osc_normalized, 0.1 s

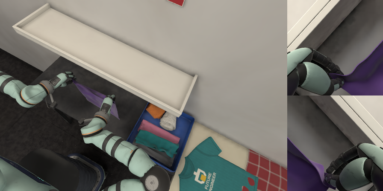R 519 -113 1082, 58 8 -81, 80 11 59, 0, tips 14 35 103, 18 48 105, 4 47 104. L 520 115 1083, 59 -8 -81, -80 11 -59, 0, tips 13 -37 102, 19 -47 104, 3 -46 103. Base. Camera 274 -325 1776, 45 11 -89, 45 -88 12

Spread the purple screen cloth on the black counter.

[0.055, -0.003, -0.012, 0.004, -0.060, 0.001, 1.00, 0.000, 0.000, 0.000, 0.000, 0.000, 0.000, 0.000, 0.000, 0.000, 0.055, 0.003, -0.018, -0.006, -0.062, 0.000, 1.00, 0.000, 0.000, 0.000, 0.000, 0.000, 0.000, 0.000, 0.000, 0.000, 0.000, 0.000, 0.000]
